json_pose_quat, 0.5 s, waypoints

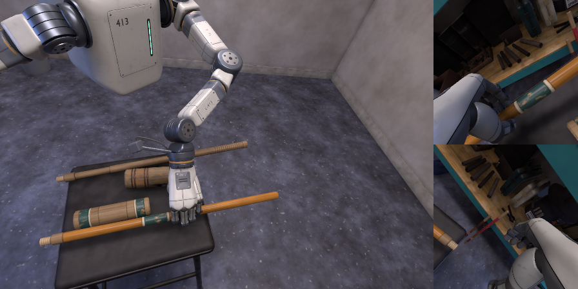R 281 -502 821, -15 5 -99, 89 -44 -16, 71, tips 15 4 124, 20 90 126, 4 90 125, -12 90 122, -27 91 109. L 471 -183 683, 6 -8 -99, -81 58 -10, 17, tips 15 -30 124, 21 -62 125, 3 -61 125, -12 -61 121, -28 -59 109. Camera 671 -355 1245, -38 56 -73, 75 66 12
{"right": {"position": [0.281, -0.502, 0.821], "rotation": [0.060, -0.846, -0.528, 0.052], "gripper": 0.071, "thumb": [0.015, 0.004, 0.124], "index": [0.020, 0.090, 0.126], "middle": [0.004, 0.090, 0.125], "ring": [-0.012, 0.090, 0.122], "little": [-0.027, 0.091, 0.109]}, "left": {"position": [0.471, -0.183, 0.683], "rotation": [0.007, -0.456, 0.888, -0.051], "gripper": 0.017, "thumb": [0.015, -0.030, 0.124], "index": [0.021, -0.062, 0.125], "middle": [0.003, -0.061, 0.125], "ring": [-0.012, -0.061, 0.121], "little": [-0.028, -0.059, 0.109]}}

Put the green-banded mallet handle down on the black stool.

{"right": {"position": [0.281, -0.501, 0.821], "gripper": 0.072, "thumb": [0.015, 0.003, 0.124], "index": [0.020, 0.091, 0.125], "little": [-0.028, 0.092, 0.108]}, "left": {"position": [0.471, -0.186, 0.641], "rotation": [0.008, -0.457, 0.888, -0.054], "gripper": 0.003, "thumb": [0.013, -0.058, 0.113], "index": [0.020, -0.047, 0.120], "middle": [0.005, -0.053, 0.121], "ring": [-0.012, -0.055, 0.119], "little": [-0.027, -0.060, 0.110]}}
